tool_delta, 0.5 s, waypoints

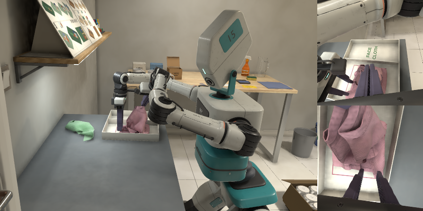R -171 583 1296, 0 100 -8, 2 -8 -100, 36. L -53 464 1349, -32 73 61, 94 14 32, 2. Base. Camera 632, 2 33 94, 100 -5 0

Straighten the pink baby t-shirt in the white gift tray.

R501515510500500500500 L500500500500500500501 B500500500
